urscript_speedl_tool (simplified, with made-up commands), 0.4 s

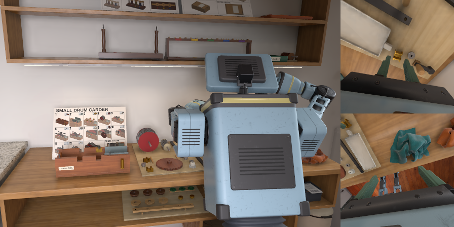R 490 374 1509, 0 100 0, 99 0 11, 110. L 241 582 1708, 0 100 -1, -45 1 89, 36. Base. Camera 654, 1 24 97, 100 -2 0

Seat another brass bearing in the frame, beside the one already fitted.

right: speedl(in_tool([0.000, 0.000, 0.000, 0.00, 0.00, 0.00]), a=5)
right: rq_move(0)
left: speedl(in_tool([-0.016, -0.002, 0.033, -0.01, 0.00, -0.02]), a=5)
left: rq_move(172)
set_base([0.000, 0.000, 0.000])
